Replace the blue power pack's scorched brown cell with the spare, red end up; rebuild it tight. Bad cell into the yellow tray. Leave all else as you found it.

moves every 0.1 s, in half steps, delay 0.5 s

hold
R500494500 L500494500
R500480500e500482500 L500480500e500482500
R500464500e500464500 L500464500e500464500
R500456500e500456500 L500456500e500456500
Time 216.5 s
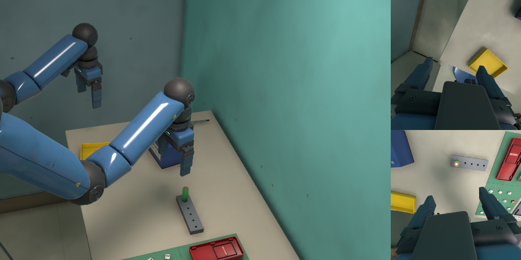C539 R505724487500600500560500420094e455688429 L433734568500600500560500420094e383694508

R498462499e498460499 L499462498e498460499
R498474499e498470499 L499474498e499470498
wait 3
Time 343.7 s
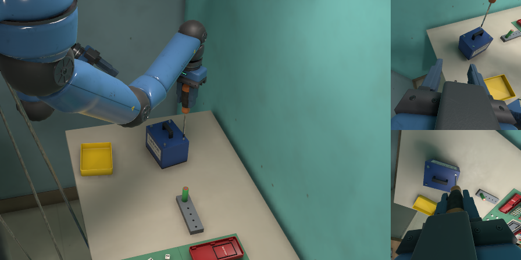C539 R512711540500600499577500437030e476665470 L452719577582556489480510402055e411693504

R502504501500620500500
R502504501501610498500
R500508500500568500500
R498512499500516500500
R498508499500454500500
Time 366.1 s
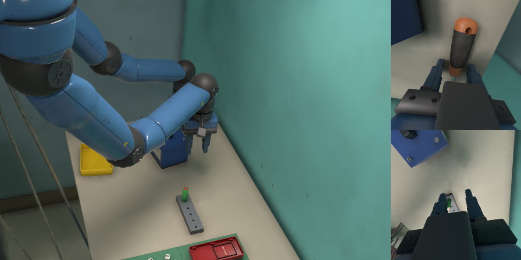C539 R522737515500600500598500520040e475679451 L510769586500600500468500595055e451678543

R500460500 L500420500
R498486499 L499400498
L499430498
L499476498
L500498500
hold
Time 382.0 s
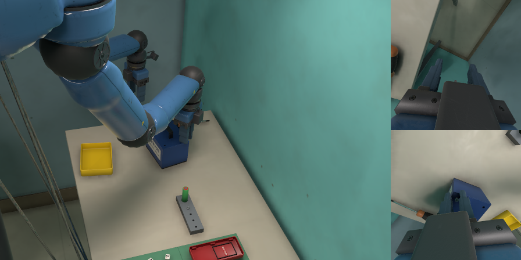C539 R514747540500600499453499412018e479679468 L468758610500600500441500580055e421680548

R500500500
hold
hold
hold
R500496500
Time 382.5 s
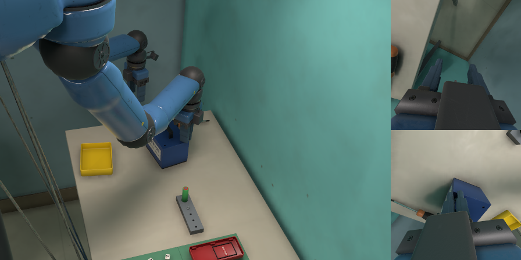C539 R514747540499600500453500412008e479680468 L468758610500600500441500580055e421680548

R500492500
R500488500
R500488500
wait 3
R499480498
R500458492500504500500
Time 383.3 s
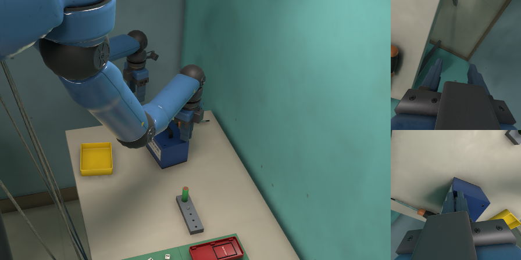C539 R514745540500600500453500412008e479680468 L468758610500600500441500580055e421680548

R502448476500510500500
R504450455498514499500
R506474431498524499500
R508502409500532500500
R508524392500538500500
R508536386498540499500
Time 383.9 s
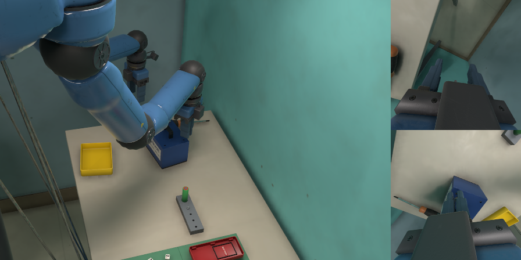C539 R514740539500600500452500412008e479680467 L468758610500600500441500580055e421680548

R510540385498540499500
R511540383500542500500
R508540384500542500500
R508542386498540499500
R508550401498534499500
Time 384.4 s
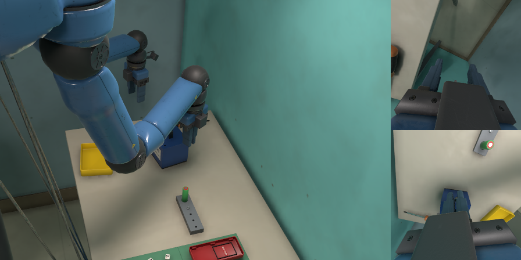C539 R516736519500600501432500427008e474688451 L468758610500600500441500580055e421680548

R506558423498528499500
R504560455498516499500
R502554484500506500500
R501532498
R499510502
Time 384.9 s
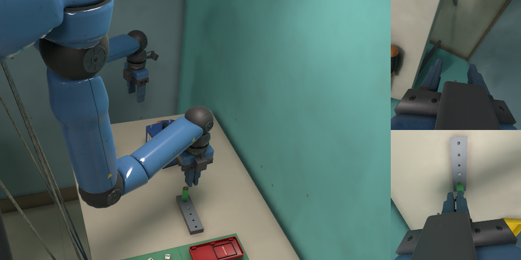C539 R519747487500600500409500458008e463693430 L468758610500600500441500580055e421680548

hold
hold
R500504500
R502510501
R502510501
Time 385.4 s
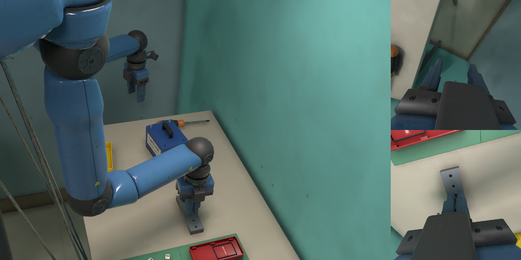C539 R520761476499600500404499471008e459693426 L468758610500600500441500580055e421680548

R500508500
R500508500
R500508500
hold
hold
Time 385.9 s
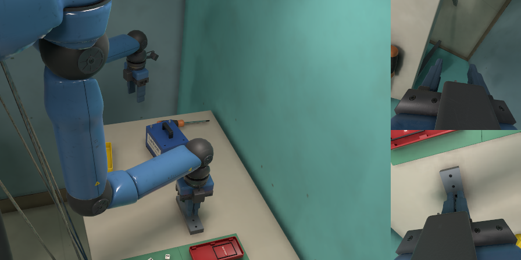C539 R520762476500600500404500471008e459693426 L468758610500600500441500580055e421680548

hold
R498504499
R498506499501500498510
R500504500
hold
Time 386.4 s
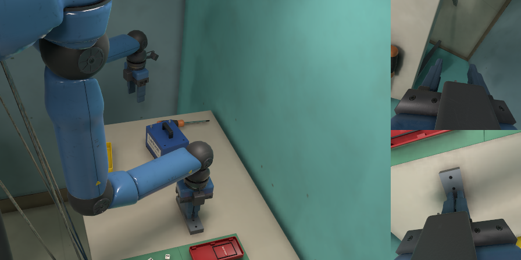C539 R520764476500600500404500471008e460693426 L468758610500600500441500580055e421680548

hold
hold
hold
R500496500
R498480501
R495458505500498500500
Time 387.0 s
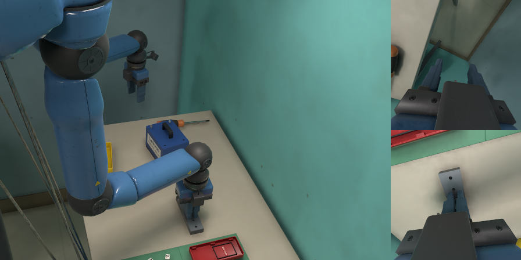C539 R520765477500600500404500471010e459693426 L468758610500600500441500580055e421680548

R487438517499494502500
R477428533499492502500
R464438557500486500500
R451456576500480500500
R443470590500478500500
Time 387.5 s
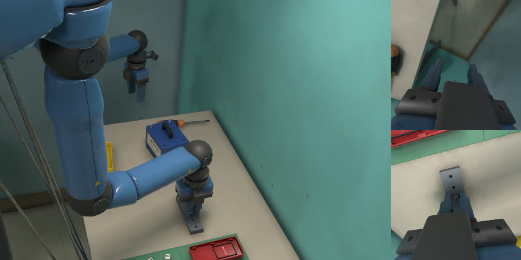C539 R520762477500600500404500471018e459693426 L468758610500600500441500580055e421680548

R438480599500476500500
R439484606499474502500
R444482609499472502500
R450480611502470501500
R456480612502470501500
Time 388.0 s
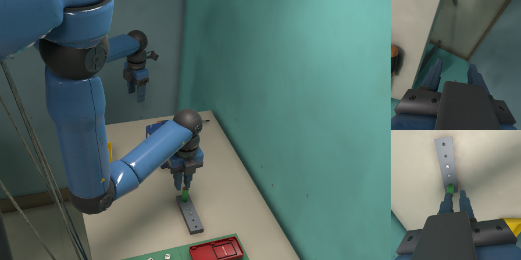C539 R511747491501600500409501459018e460693427 L468758610500600500441500580055e421680548

R462478612499470502500
R468478614499468502500
R474480613502468501500
R480486606502468501500
R488512575502470501500
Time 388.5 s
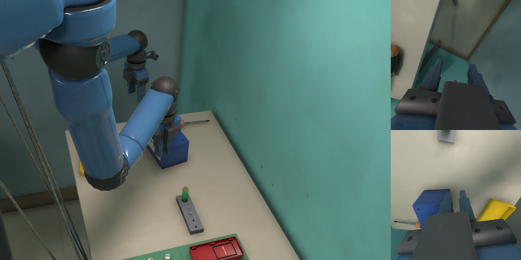C539 R496742517501600500421500439018e466691443 L468758610500600500441500580055e421680548

R495536542502474501500
R500530516502484501500
R501510502
hold
R501500498
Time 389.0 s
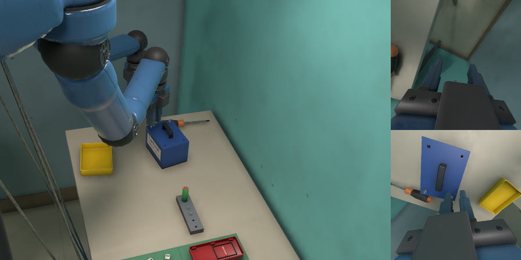C539 R487738550500600500445500417018e469681470 L468758610500600500441500580055e421680548

hold
hold
R500512500
R500522500
R500520500
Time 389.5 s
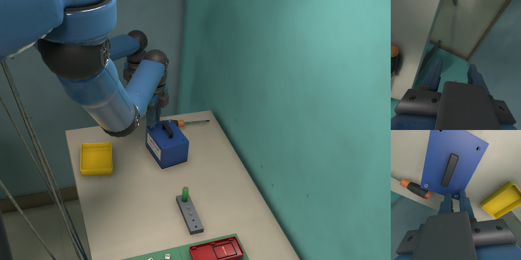C539 R487743553500600500453500412018e469678475 L468758610500600500441500580055e421680548

R500512500
hold
hold
R500500500500500500482
hold
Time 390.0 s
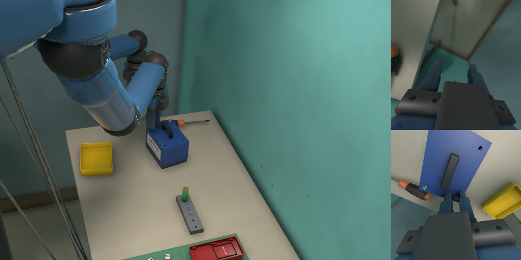C539 R487746553500600500453500412018e469677475 L468758610500600500441500580055e421680548

hold
hold
hold
hold
hold
hold
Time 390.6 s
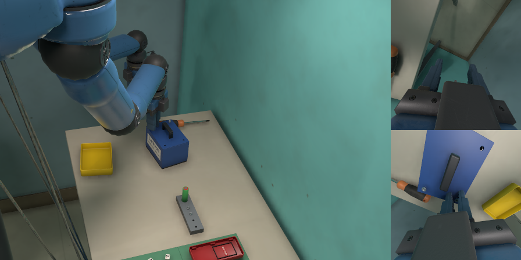C539 R487747553500600500453500412008e470677476 L468758610500600500441500580055e421680548

R498494499
R498490499
R500490500
R501490498
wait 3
R501480498
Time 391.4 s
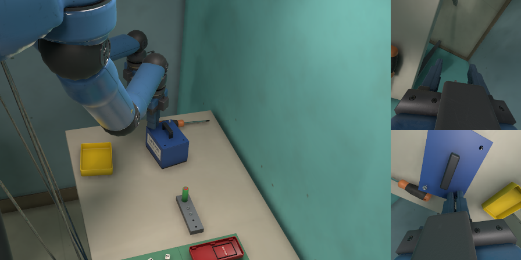C539 R487746553500600500453500412008e469677475 L468758610500600500441500580055e421680548

R502458494500502500500
R508446479500506500500
R517446461498510499500
R525466436498518499500
R535492416500524500500
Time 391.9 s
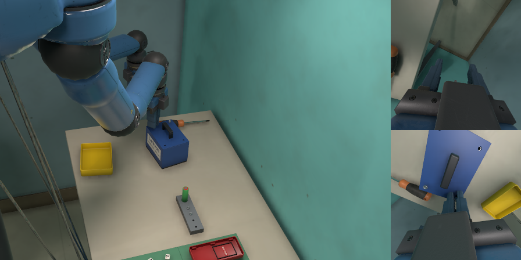C539 R487744553500600500453500412008e469677475 L468758610500600500441500580055e421680548

R541514399500526500500
R543524392498528499500
R544528390498530499500
R545528392500530500500
R545530392500530500500
